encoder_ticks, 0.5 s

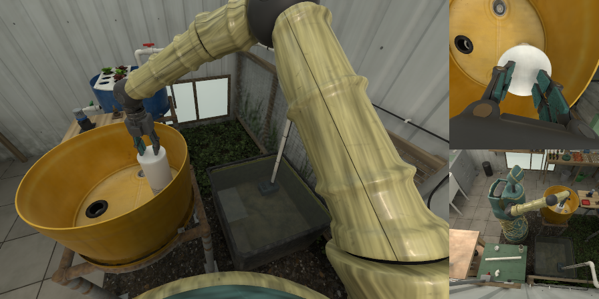R joints 126 -3 51 87 136 60 -111, 716 204 1024, -1 0 -100, -10 -100 0, 45. Torso joints 638. Base. Head -9 41. Camera 134 -13 1495, 74 -11 -66, -15 -99 0
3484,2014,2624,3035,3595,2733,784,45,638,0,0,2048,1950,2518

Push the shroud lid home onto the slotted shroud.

3458,2005,2611,3031,3579,2712,789,36,639,0,0,2048,1951,2518
